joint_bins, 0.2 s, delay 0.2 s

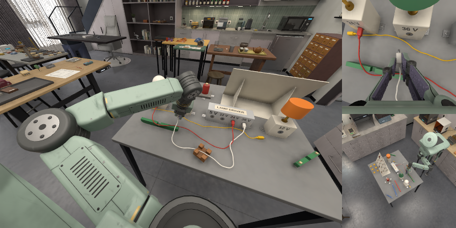R joints -87 105 73 128 94 87 -57, 650 179 83, 37 24 -90, 26 -95 -15, 13. Torso joints 568. Base. Camera 232 34 484, 67 31 -67, 41 -91 0

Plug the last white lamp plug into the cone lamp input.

129 126 130 126 129 125 138 0 128 128 128 128
